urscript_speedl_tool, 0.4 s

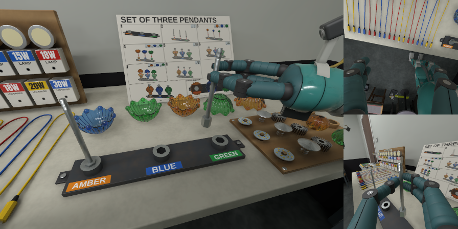R 78 72 234, -90 -1 45, 45 1 90, 3, tips 0 -10 145, 12 11 146, -12 11 147. L -424 -52 13, 0 100 0, 93 0 37, 126, tips 0 75 145, 12 -74 147, -12 -74 147. Base. Head -18 32. Camera 241, 0 53 85, 100 0 0

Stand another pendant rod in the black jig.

speedl(in_tool([-0.012, -0.129, 0.137, 0.00, 0.00, 0.00]), a=5) # right
rq_move(255) # right
set_thumb([0.000, 0.000, 0.000]) # right
set_index([0.000, 0.000, 0.000]) # right
set_middle([0.000, 0.000, 0.000]) # right
speedl(in_tool([0.000, 0.000, 0.000, 0.00, 0.00, 0.00]), a=5) # left
rq_move(0) # left
set_thumb([0.000, 0.000, 0.000]) # left
set_index([0.000, 0.000, 0.000]) # left
set_middle([0.000, 0.000, 0.000]) # left
set_base([0.000, 0.000, 0.000])
set_head([0.00, 0.00])
